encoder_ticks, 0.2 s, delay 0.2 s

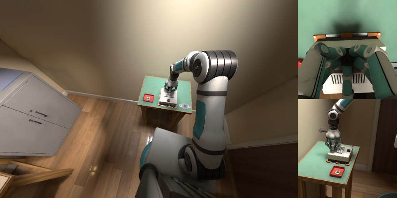R joints -20 41 97 0 42 159, 589 195 83, 0 0 -100, -75 -66 0, 23, tips 0 -19 146, 18 -6 147, 12 15 147, -12 16 147, -18 -7 147. Torso joints 704. Camera 7 209 834, 48 16 -86, 31 -95 0
1817,2518,3151,2044,2520,3858,23,0,-19,146,18,-6,147,12,15,147,-12,16,147,-18,-7,147,704

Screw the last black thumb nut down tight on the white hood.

1818,2518,3151,2043,2521,3944,31,0,-24,146,23,-7,146,13,18,146,-14,19,146,-22,-7,146,704
